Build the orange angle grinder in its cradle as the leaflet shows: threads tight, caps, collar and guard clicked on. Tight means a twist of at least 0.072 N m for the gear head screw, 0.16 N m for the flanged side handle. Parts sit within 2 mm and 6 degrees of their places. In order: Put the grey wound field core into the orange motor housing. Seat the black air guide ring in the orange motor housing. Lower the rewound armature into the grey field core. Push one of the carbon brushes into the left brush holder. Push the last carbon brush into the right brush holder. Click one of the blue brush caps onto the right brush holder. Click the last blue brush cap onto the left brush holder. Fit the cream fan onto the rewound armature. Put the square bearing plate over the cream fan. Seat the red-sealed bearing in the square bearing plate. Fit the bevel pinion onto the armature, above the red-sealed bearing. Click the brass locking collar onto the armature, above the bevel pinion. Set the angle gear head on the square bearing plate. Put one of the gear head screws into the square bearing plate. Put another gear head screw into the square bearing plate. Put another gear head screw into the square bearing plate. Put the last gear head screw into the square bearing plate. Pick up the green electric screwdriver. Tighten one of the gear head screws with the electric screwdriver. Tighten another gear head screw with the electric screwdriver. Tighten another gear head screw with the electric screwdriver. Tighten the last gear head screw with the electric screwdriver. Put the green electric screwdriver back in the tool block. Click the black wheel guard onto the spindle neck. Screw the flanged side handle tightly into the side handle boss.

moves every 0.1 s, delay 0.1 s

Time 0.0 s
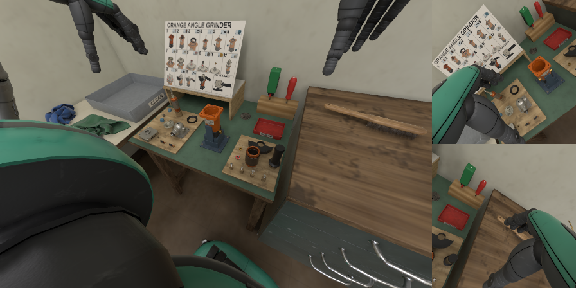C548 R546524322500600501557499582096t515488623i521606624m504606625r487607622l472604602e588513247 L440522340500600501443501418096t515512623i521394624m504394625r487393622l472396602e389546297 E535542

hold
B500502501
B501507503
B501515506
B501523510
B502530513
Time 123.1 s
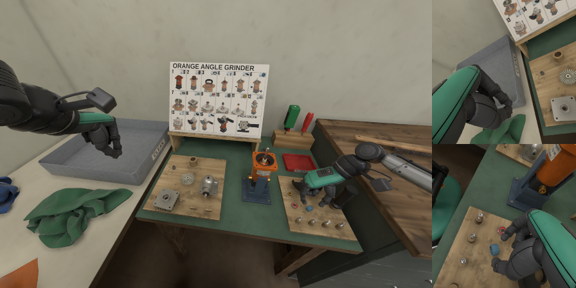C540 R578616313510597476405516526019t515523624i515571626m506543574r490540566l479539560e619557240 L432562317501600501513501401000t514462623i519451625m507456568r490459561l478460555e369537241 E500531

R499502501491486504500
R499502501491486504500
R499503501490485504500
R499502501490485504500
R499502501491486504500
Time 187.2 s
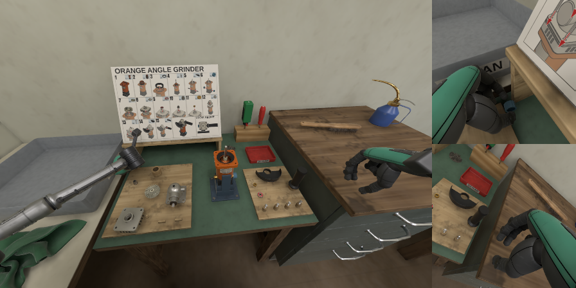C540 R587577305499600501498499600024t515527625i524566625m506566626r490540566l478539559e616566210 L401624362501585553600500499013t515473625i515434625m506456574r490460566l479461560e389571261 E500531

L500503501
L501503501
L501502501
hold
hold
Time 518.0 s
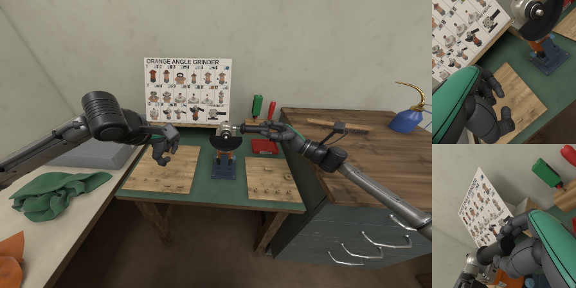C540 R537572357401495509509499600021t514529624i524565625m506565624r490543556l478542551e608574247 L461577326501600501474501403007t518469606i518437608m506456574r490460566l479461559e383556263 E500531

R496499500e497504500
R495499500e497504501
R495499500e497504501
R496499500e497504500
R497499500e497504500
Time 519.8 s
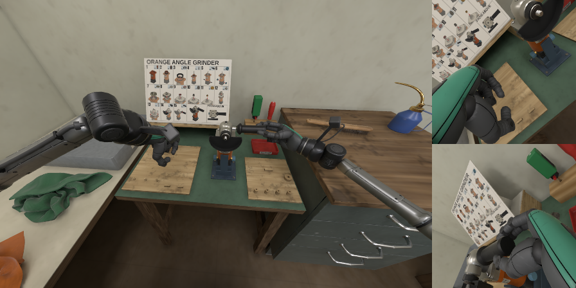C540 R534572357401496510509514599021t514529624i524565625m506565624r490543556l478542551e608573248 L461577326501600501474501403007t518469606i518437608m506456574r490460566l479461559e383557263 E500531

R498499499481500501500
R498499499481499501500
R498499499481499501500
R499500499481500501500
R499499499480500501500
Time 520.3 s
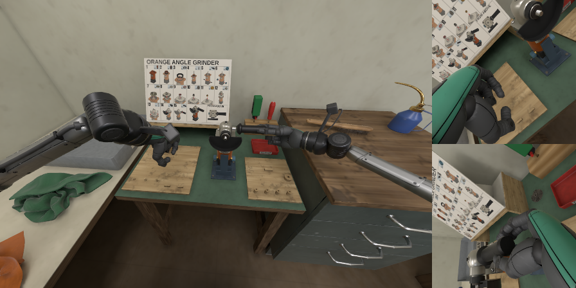C540 R534572357401497511508547588021t514529624i524565625m506565624r490543556l478542551e614558252 L461578326501600501474501403007t518469606i518437608m506456574r490460566l479461559e383557263 E500531

R498499500480500501500
R498499500481500501500
R498499499481499502500
R498499500481499502500
R498499500481500501500
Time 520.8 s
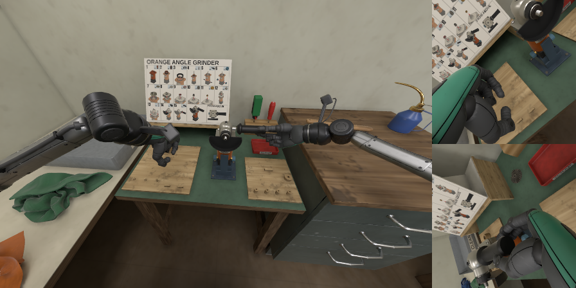C540 R534572357401498512506576565021t514529624i524565625m506565624r490543556l478542551e615551255 L461578326501600501474501403007t518469606i518437608m506456574r490460566l479461559e383557263 E500531

R498499499481500501500
R498499500481499501500
R498499500481499502500
R498499500481500502500e494494512
R498499500480500502500
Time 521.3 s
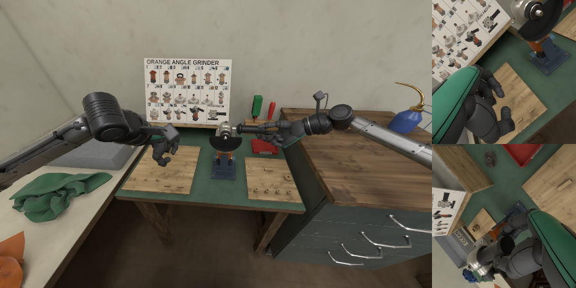C540 R534571357401500512504594535021t514529624i524565625m506565624r490543556l478542551e612549261 L461578326501600501474501403007t518469606i518437608m506456574r490460566l479461559e383557263 E500531

R498499500480499501500
R498499500481499501500
R498499500481500502500
R498500500481500502500
R498499500481500502500
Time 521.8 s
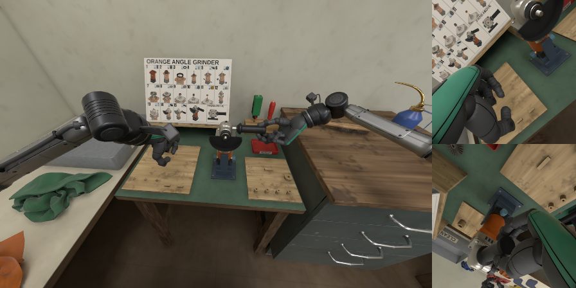C540 R534571357401502512502600499021t514529624i524565625m506565624r490543556l478542551e607547268 L461577326501600501474501403007t518469606i518437608m506456574r490460566l479461559e383556263 E500531

R498499500481500502500
R498499500481499502500
R498499500481499502500
R498500500481500502500t506532487i496480493m500485493
R498500500481500502500
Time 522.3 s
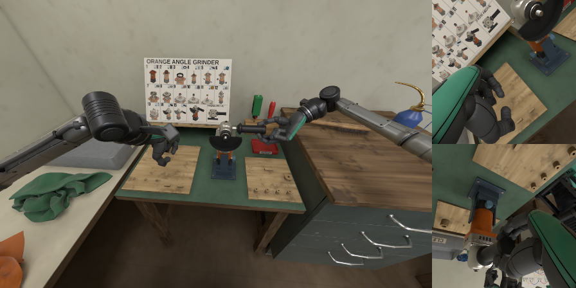C540 R534571357401504510500593464021t514529624i524565625m506565624r490543556l478542551e600546276 L461577326501600501474501403007t518469606i518437608m506456574r490460566l479461559e383556263 E500531

R498499500481500502500
R498499500481500502500
R498500500481500502500
R498500500481500502500
R498500500482500502500
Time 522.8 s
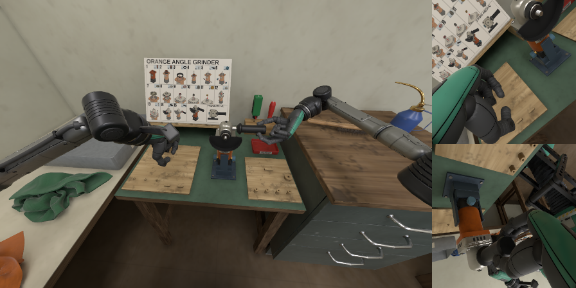C540 R534571357401505509497572431021t515529624i523565625m506565624r490543556l478542551e588546285 L461577326501600501474501403007t518469606i518437608m506456574r490460566l479461559e383556263 E500531

R498500500489499501500
hold
R498500500500500501500
hold
Rt503525491i498485495m500489495
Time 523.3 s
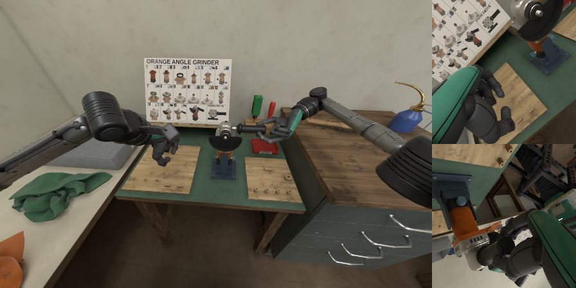C540 R534571357400505508497565424021t515529624i523565625m506565624r490543556l478542551e584546288 L461577326501600501474501403007t518469606i518437608m506456574r490460566l479461559e383556263 E500531

R498500500500500500500t501509498i499495499m500496499
Rt500499500i500501500m500501500
Rt500499500
Rt500499500i500502500m500502500
Rt500498500i500502500m500502500
Rt500494500i500506500m500506500r500499501l500499501
Rt501494500i500506500m500507501r500499502l501497503
Rt500496500i500503500m500504501r500498506l500499503
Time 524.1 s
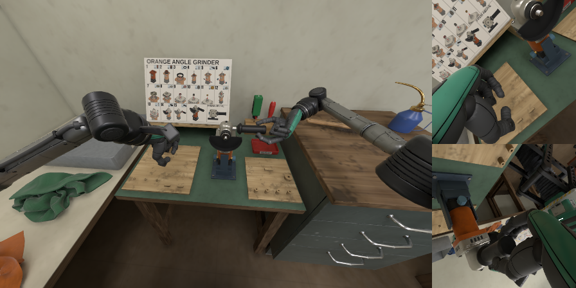C540 R534571357400505508497565424030t515524624i523569625m506569624r490543556l478542551e584546288 L461577326501600501474501403007t518469606i518437608m506456574r490460566l479461559e383556263 E500531

Rt500499500r500499504l501499505
R500499500503500500500r500499506l501499504e505496498
R499500500519499498500r500499505l501500502
R499499500537498497500r500498503l500500502
R500499499548498496500r500500502
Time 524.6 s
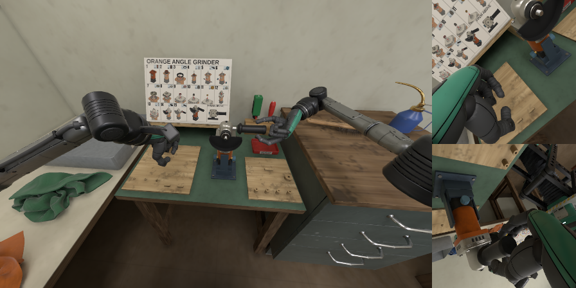C540 R533572357400505508498573432038t515520624i523573625m506573625r490541564l479539557e588545286 L461577326501600501474501403007t518469606i518437608m506456574r490460566l479461559e383556263 E500531

R500498499553498495500r500500501l500500502
R499498500555498495500e538502461
R499498500555498495500
R499499500555498495500l501499501
R499499499555498495500
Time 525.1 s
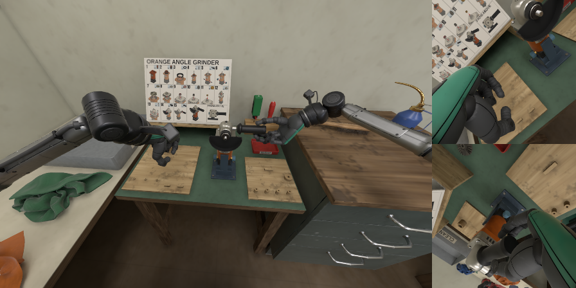C540 R533571357400505508506598520038t515520624i523573625m506573625r490540566l478540559e608547267 L461577326501600501474501403007t518469606i518437608m506456574r490460566l479461559e383556263 E500531

R500499499553498496500
R500498499549498496500
R499499500546498496500
R499500500544498497500
R500501501542499497500
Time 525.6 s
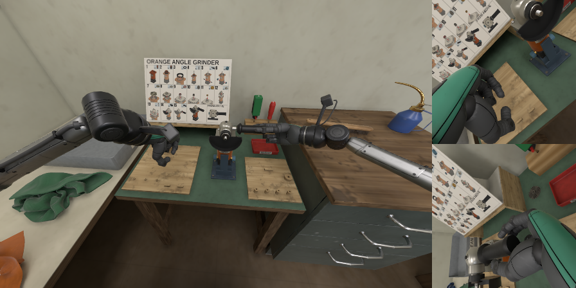C540 R532571357400505507508541591038t515520624i523573625m506573625r490540566l479539560e614557254 L461577326501600501474501403007t518469606i518437608m506456574r490460566l479461559e383557263 E500531

R503501501530500498500e482543489
R504501500513501500500
hold
Rt500501500i501499500m500499500
Rt500507500i501493500m500493500
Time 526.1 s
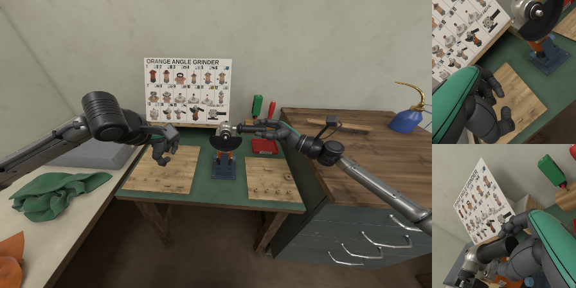C540 R532571357400505508508499600038t515520624i523573625m506573625r490540566l479539560e608573250 L461577326501600501474501403007t518469606i518437608m506456574r490460566l479461559e383556263 E500531

Rt500512500i500488500m501488500
R500500501501500500500t500503500i500499500m500499500
Rt501511497i499495498m500496497r500500498l500501498
R500499500500500500500t503525491i498490496m499490495r500500497l500500497
R500499500499500500500t504535485i498483494m499484493r500500497
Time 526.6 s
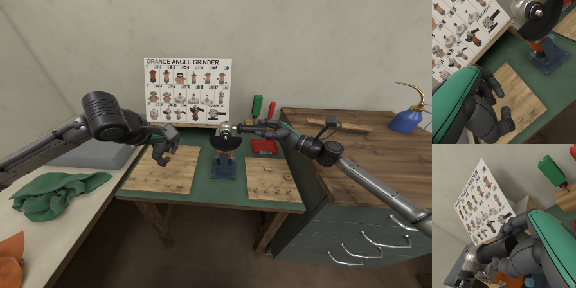C540 R532571357400504508508499600024t515527624i524566625m506566625r490540565l479539559e608573250 L461577326501600501474501403007t518469606i518437608m506456574r490460566l479461559e383556263 E500531

R499499500487500501500t504533486r500500497l501500497
R499499500471501502500t504533486i497483494m500483493r500500497
R499499500461502503500r500500497l501501498
R501499500457503504500r500500497l500500498
R500499500455503504500l500500498
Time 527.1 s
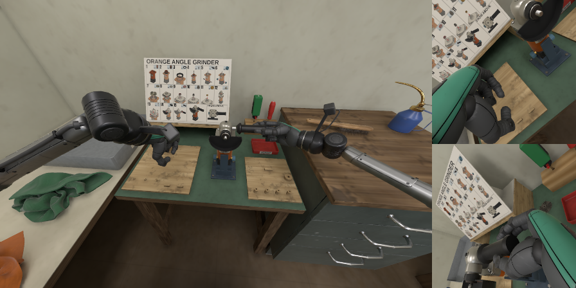C540 R532571357400504507508534594022t515529624i524566625m506566624r490540561l479540555e613558253 L461577326501600501474501403007t518469606i518437608m506456574r490460566l479461559e383556263 E500531

R500500501451502504500i498482494r500501497l500500498
R500500501447502504500
R500500501446502504500e481486533
R500500501445502504500r499501499l500501499
R500500500445502504500
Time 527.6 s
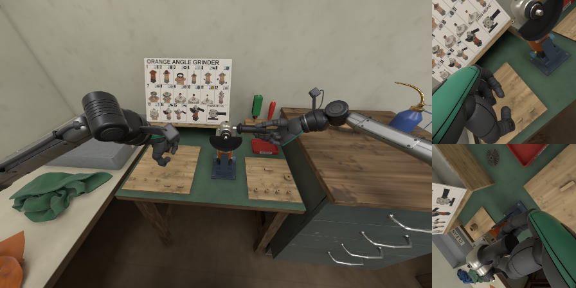C540 R532571358400504508506598520021t515529624i525565625m506566625r490541557l479540552e607545269 L461577326501600501474501403007t518469606i518437608m506456574r490460566l479461559e383557264 E500531

R499500500445502505500
R499500500447502505500r500502499l500501499
R499500500450502505500
R499500500461501504500
R499500499481500502500
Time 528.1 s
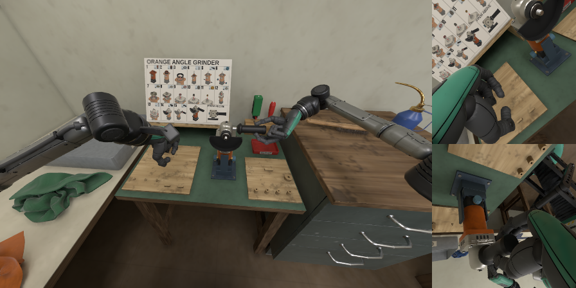C540 R532571358400505509498577437021t515529624i525565625m506566625r490543556l478541551e589545285 L461578326501600501474501403007t518469606i518437608m506456574r490460566l479461559e383557263 E500531

R499499499495500501500
R500499499
hold
Rt502519494i498490497m500490497
Rt500502500i500499500m500499500
Rt500499500i500501500m500501500
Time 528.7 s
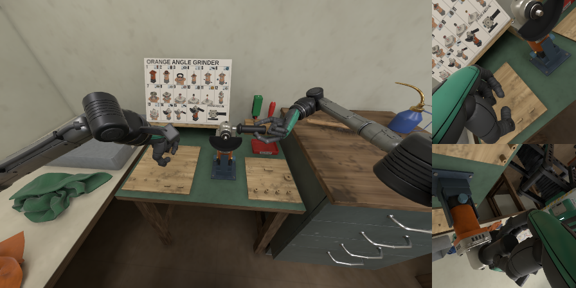C540 R532571357400504508497565424023t515528624i525566625m506566625r490543556l478542551e583545289 L461578326501600501474501403007t518469606i518437608m506456574r490460566l479461559e383557263 E500531

Rt500499500i500501500m500502500
Rt500499500i500502500m500502500
Rt500498500i500502500m500502500
Rt499493500i499506500m500505500r500499502l500499501
Rt500494500r500498506l501498505
Ri499503500m500502500r500499505l500499504
Rt500499500r500499503l501498504
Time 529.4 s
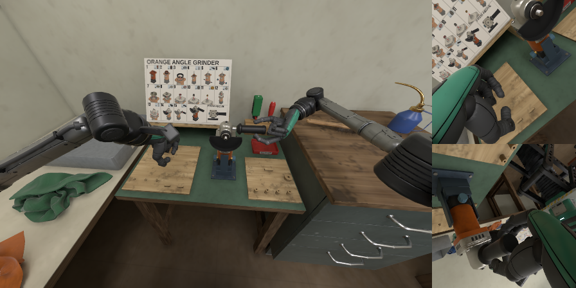C540 R532571358400504508497565424037t515521624i524573626m506573625r490541560l478540554e583545289 L461578326501600501474501403007t518469606i518437608m506456574r490460566l479461559e383557263 E500531

R500500500509500499500r500500502l500499504
R500500500527499497500r500500502l501500504e534495481
R501499499542498496500r500500502
R501499498550498496500r500500502
R501499499553498496500r500500502l500500501
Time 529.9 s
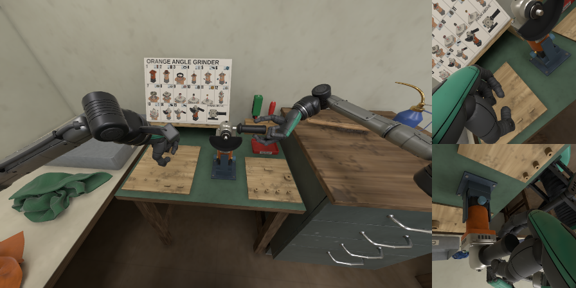C540 R532571358400504508501595469038t515520624i524573626m506573625r490541564l479539559e599544278 L461577326501600501474501403007t518469606i518437608m506456574r490460566l479461559e383556263 E500531

R501499499555498495500e536503462
R500499499555498495500r500499501
R500499499555498495500r500499501
R500499499554498495500
R501500499550498495500
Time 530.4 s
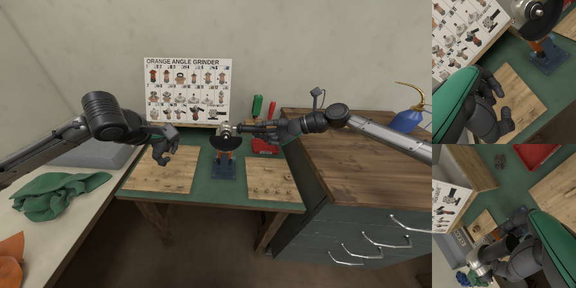C540 R532571357400504508508577564038t515520624i524573626m506573625r490540566l479539560e613549259 L461577326501600501474501403007t518469606i518437608m506456574r490460566l479461559e383556263 E500531

R500500499546498496500
R499500499543498497500
R500501500542498497500
R501502501539499497500
R503502501525501499500
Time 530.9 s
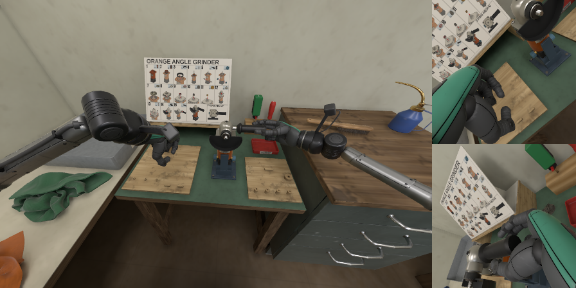C540 R531571357400505507507508599038t515520624i524573626m506573625r490540566l479539560e610568251 L461577326501600501474501403007t518469606i518437608m506456574r490460566l479461559e383556263 E500531

R503501500510501500500
hold
Rt500502500i500497500m500498500
Rt500507500i500492500m500493500
Rt500512500i500488500m500489500
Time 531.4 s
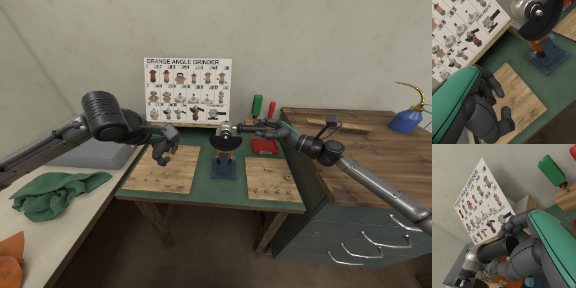C540 R532571357400505508508499600035t515521624i524572626m506571625r490540566l479539560e608572250 L461577326501600501474501403007t518469606i518437608m506456574r490460566l479461559e383556263 E500531

Rt500503500i499498500m500499500
Rt501512497i499495498m500495498r500500498l500500498
Rt502525491i498489496m499489495r500500497
R499500500498500500500t503530488i498485495m499486494r500500497l501500497
R498500500486500501500t502521493i498489497m499489496r500500497e513473506
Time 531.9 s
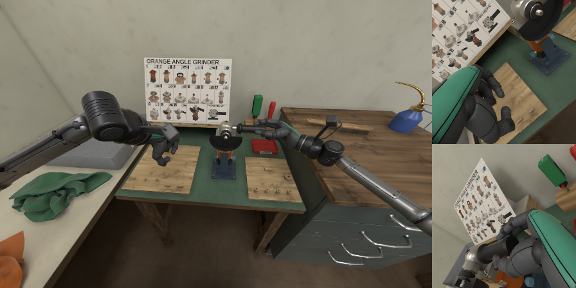C540 R532571357400505508508499600023t515529624i524566625m506567625r490540563l478539558e608573250 L461577326501600501474501403007t518469606i518437608m506456574r490460566l479461559e383556263 E500531

R498500500471501503500r500500497l501501497
R499500500462502504500t502524491i498488496m500488495r500500497
R500500500458502503500t502522492i499489496m500489495r500500497l500500498
R500500500455502503500t502523491i499488496m500488495r500501497l500500498
R500500500451503503500t503526489i498486495m499486494l500500498
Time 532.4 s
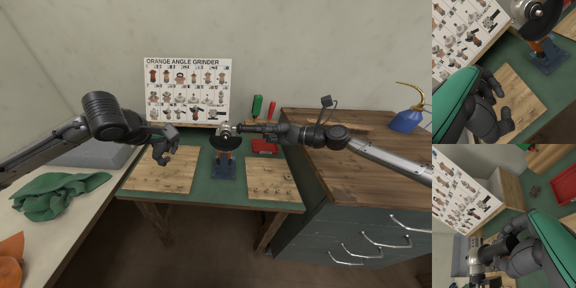C540 R532571357400504508508556583022t515529624i524566625m506567625r490540559l479540554e615552255 L461577326501600501474501403007t518469606i518437608m506456574r490460566l479461559e383556263 E500531

R500500500448502503500t504529488i498485495m499484494l500501498
R500500501446502504500t504530488i498484495r499501499e481487532
R499500501445502505500m500484493l500501499
R499500500445502504500r500501499l500501499
R500500500446502504500
